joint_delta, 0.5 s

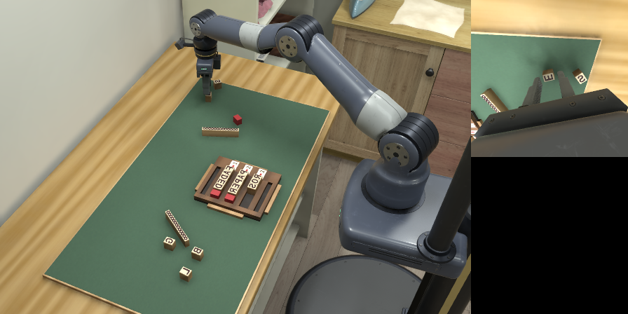R joints 21 71 29 0 81 -37, 676 -242 63, 0 0 -100, 27 -96 0, 35. Torso joints 528. Base. Camera 151 1019 1079, 23 -68 -70, -94 -33 1

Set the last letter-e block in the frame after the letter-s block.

R497513515500472515500 B500500500
